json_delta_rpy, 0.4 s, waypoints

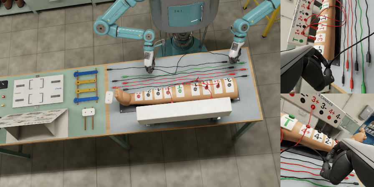R 353 -233 110, 29 9 -95, 89 -41 23, 2, tips 18 33 107, 19 55 109, 7 44 66. L 365 277 130, 26 33 -91, -77 64 1, 1, tips 18 -35 106, 19 -57 108, 7 -44 65. Base. Camera 1070 -141 1808, -32 -10 -94, 8 99 -13

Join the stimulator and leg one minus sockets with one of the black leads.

{"right": {"position": {"x": 24.5, "y": 64.9, "z": 35.1}, "rotation": {"roll": 13.8, "pitch": -7.1, "yaw": -8.3}, "grip": 0.00, "thumb": {"thumb_x": 0.0, "thumb_y": 3.1, "thumb_z": -2.2}, "index": {"index_x": 0.4, "index_y": -5.8, "index_z": -2.9}, "middle": {"middle_x": 0.0, "middle_y": 0.0, "middle_z": 0.1}}, "left": {"position": {"x": 22.9, "y": -23.5, "z": 35.8}, "rotation": {"roll": -0.7, "pitch": 0.5, "yaw": -14.3}, "thumb": {"thumb_x": 0.3, "thumb_y": -2.7, "thumb_z": -1.1}, "index": {"index_x": 0.2, "index_y": 2.5, "index_z": -1.0}, "middle": {"middle_x": 0.0, "middle_y": -0.1, "middle_z": -0.4}}, "base": {"forward": 0.0, "left": -0.2, "turn_left": 0.0}}
